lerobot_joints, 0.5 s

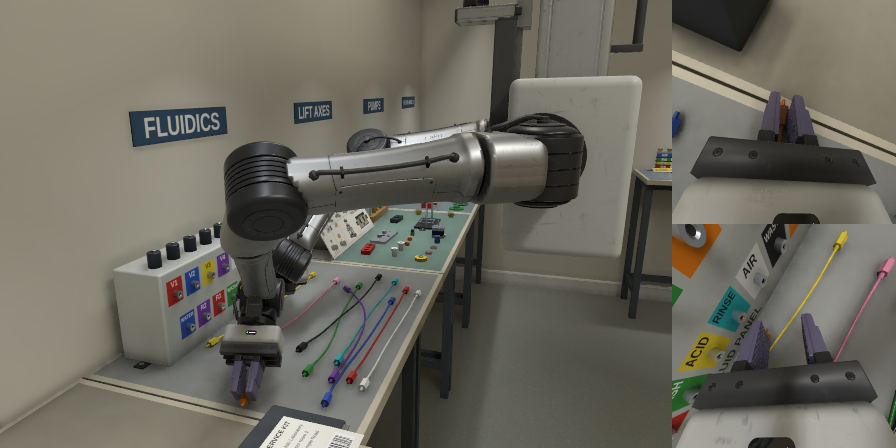R joints 86 -7 -129 70 61 -94 -38, 590 -38 59, 48 -67 -57, -82 -58 -1, 41. L joints 91 33 -136 96 76 -98 -7, 454 367 38, -21 79 -58, 97 26 0, 13. Torso joints 396. Base. Camera 52 976 494, 35 -90 -25, -93 -36 -2
{"right_j1.pos": 86.2, "right_j2.pos": -6.7, "right_j3.pos": -128.8, "right_j4.pos": 70.0, "right_j5.pos": 61.0, "right_j6.pos": -93.7, "right_j7.pos": -38.0, "right_grip.pos": 44, "left_j1.pos": 90.5, "left_j2.pos": 33.0, "left_j3.pos": -136.4, "left_j4.pos": 95.7, "left_j5.pos": 76.3, "left_j6.pos": -98.1, "left_j7.pos": -7.1, "left_grip.pos": 14, "t1.pos": 396.2, "forward.pos": 0.0, "left.pos": 0.0, "turn_left.pos": 0.0}

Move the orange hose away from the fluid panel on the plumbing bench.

{"right_j1.pos": 86.8, "right_j2.pos": 2.3, "right_j3.pos": -126.9, "right_j4.pos": 84.4, "right_j5.pos": 37.8, "right_j6.pos": -81.1, "right_j7.pos": -50.4, "right_grip.pos": 66, "left_j1.pos": 90.5, "left_j2.pos": 33.0, "left_j3.pos": -136.4, "left_j4.pos": 95.7, "left_j5.pos": 76.3, "left_j6.pos": -98.1, "left_j7.pos": -7.1, "left_grip.pos": 0, "t1.pos": 396.2, "forward.pos": 0.0, "left.pos": -0.2, "turn_left.pos": 0.0}
